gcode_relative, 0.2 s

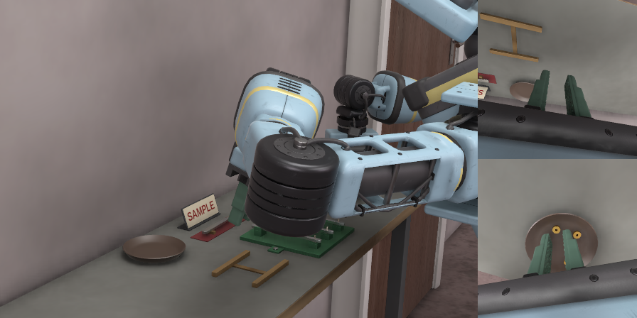R 467 -280 36, 0 0 -100, 79 62 0, 18. L 418 298 141, 29 4 -96, 0 100 4, 24. Base. Camera -168 1344 570, 48 -84 -27, -87 -50 3

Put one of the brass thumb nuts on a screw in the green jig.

T1 G91 G1 X-0.3 Y0.2 Z-3.3
